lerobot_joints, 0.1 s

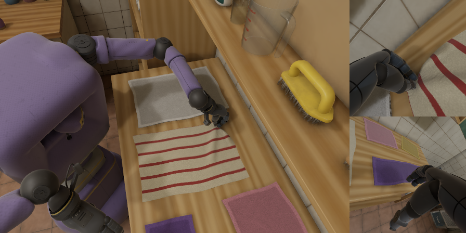R joints 113 45 -91 120 -114 84 -104, 526 -168 175, 0 0 -100, 100 0 0, 83, tips 17 -11 104, 26 92 107, 7 92 107. L joints 85 52 -83 89 43 -83 90, 627 400 16, 1 1 -100, -65 -76 -1, 0, tips 16 -29 107, 26 -42 107, 7 -42 107. Torso joints 248. Camera 760 -191 821, -31 52 -80, 86 51 0
{"right_j1.pos": 113.4, "right_j2.pos": 45.0, "right_j3.pos": -90.5, "right_j4.pos": 120.0, "right_j5.pos": -113.6, "right_j6.pos": 83.5, "right_j7.pos": -103.6, "right_grip.pos": 100, "right_thumb_x.pos": 16.7, "right_thumb_y.pos": -10.8, "right_thumb_z.pos": 104.2, "right_index_x.pos": 26.3, "right_index_y.pos": 91.7, "right_index_z.pos": 106.6, "right_middle_x.pos": 7.2, "right_middle_y.pos": 91.7, "right_middle_z.pos": 106.6, "left_j1.pos": 85.0, "left_j2.pos": 52.0, "left_j3.pos": -83.0, "left_j4.pos": 88.6, "left_j5.pos": 42.6, "left_j6.pos": -82.7, "left_j7.pos": 90.3, "left_grip.pos": 0, "left_thumb_x.pos": 16.2, "left_thumb_y.pos": -29.4, "left_thumb_z.pos": 107.0, "left_index_x.pos": 26.3, "left_index_y.pos": -42.4, "left_index_z.pos": 107.2, "left_middle_x.pos": 7.2, "left_middle_y.pos": -42.4, "left_middle_z.pos": 107.2, "t1.pos": 248.1}

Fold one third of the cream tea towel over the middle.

{"right_j1.pos": 113.4, "right_j2.pos": 45.0, "right_j3.pos": -90.5, "right_j4.pos": 119.9, "right_j5.pos": -113.6, "right_j6.pos": 83.6, "right_j7.pos": -103.6, "right_grip.pos": 100, "right_thumb_x.pos": 16.7, "right_thumb_y.pos": -10.8, "right_thumb_z.pos": 104.2, "right_index_x.pos": 26.3, "right_index_y.pos": 91.7, "right_index_z.pos": 106.6, "right_middle_x.pos": 7.2, "right_middle_y.pos": 91.7, "right_middle_z.pos": 106.6, "left_j1.pos": 84.7, "left_j2.pos": 52.1, "left_j3.pos": -83.3, "left_j4.pos": 88.7, "left_j5.pos": 42.3, "left_j6.pos": -82.6, "left_j7.pos": 90.5, "left_grip.pos": 0, "left_thumb_x.pos": 20.2, "left_thumb_y.pos": -62.5, "left_thumb_z.pos": 91.0, "left_index_x.pos": 26.3, "left_index_y.pos": -22.5, "left_index_z.pos": 94.1, "left_middle_x.pos": 7.2, "left_middle_y.pos": -30.5, "left_middle_z.pos": 100.1, "t1.pos": 247.8}
